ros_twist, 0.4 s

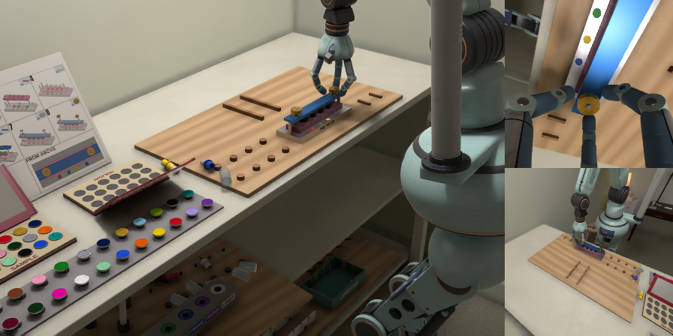R 357 -100 86, 0 0 -100, 99 -14 0, 39, tips 0 -28 146, 24 13 146, -24 14 147. Base. Camera -527 1275 779, 56 -66 -50, -77 -64 -1

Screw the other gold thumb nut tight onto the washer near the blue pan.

twist: {linear: {x: -0.001, y: 0.001, z: 0.125}, angular: {x: 0.00, y: 0.00, z: 0.00}}
gripper: {position: 0.040}
thumb: {thumb_x: 0.000, thumb_y: 0.000, thumb_z: 0.003}
index: {index_x: -0.002, index_y: 0.002, index_z: 0.001}
middle: {middle_x: 0.000, middle_y: 0.000, middle_z: 0.000}
cmd_vel: {linear: {x: 0.000, y: 0.000}, angular: {z: 0.000}}
